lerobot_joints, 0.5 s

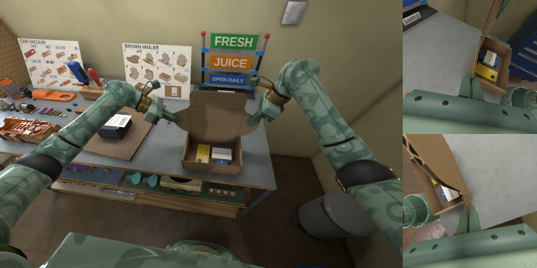R joints 63 21 -37 84 110 -132 10, 561 -128 949, 3 33 -94, 98 -18 -3, 2. L joints 48 42 -35 93 114 -84 -22, 547 168 937, 19 -74 -65, -96 -28 3, 2. Torso joints 304. Base. Head 8 50. Camera 155 11 1336, 64 9 -77, 14 -99 0
{"right_j1.pos": 62.7, "right_j2.pos": 20.6, "right_j3.pos": -36.7, "right_j4.pos": 84.3, "right_j5.pos": 110.4, "right_j6.pos": -131.8, "right_j7.pos": 10.2, "right_grip.pos": 2, "left_j1.pos": 48.4, "left_j2.pos": 41.6, "left_j3.pos": -34.8, "left_j4.pos": 93.3, "left_j5.pos": 114.5, "left_j6.pos": -83.8, "left_j7.pos": -21.6, "left_grip.pos": 2, "t1.pos": 304.4, "forward.pos": 0.0, "left.pos": 0.0, "turn_left.pos": 0.0, "pan.pos": 8.0, "tilt.pos": 50.1}

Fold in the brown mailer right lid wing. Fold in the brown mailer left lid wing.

{"right_j1.pos": 58.2, "right_j2.pos": 24.0, "right_j3.pos": -39.6, "right_j4.pos": 99.4, "right_j5.pos": 99.3, "right_j6.pos": -126.1, "right_j7.pos": 41.1, "right_grip.pos": 0, "left_j1.pos": 36.4, "left_j2.pos": 45.4, "left_j3.pos": -33.4, "left_j4.pos": 117.5, "left_j5.pos": 77.6, "left_j6.pos": -70.2, "left_j7.pos": 16.8, "left_grip.pos": 0, "t1.pos": 305.2, "forward.pos": 0.0, "left.pos": 0.0, "turn_left.pos": 0.0, "pan.pos": 8.1, "tilt.pos": 50.0}
